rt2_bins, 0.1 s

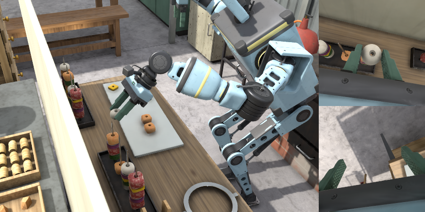R 363 -231 236, 0 0 -100, 0 100 0, 110. L 726 425 216, 69 15 -71, 22 -98 0, 38. Base. Camera 770 1260 848, -17 -79 -59, -98 20 2

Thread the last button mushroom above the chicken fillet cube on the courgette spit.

0 128 128 128 128 128 128 0 131 129 126 128 128 128 170 128 128 128
